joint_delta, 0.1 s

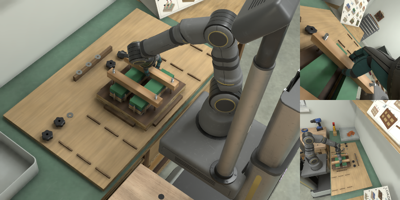R joints -28 6 -12 129 -40 63 130, 365 -21 111, 0 -2 -100, 2 -100 2, 24, tips 13 21 104, 18 58 105, 3 58 105. Torso joints 495. Base. Camera -244 928 1326, 34 -53 -78, -80 -59 6

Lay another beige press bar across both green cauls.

R500499500501499499500486t501515496i499491498m500494498
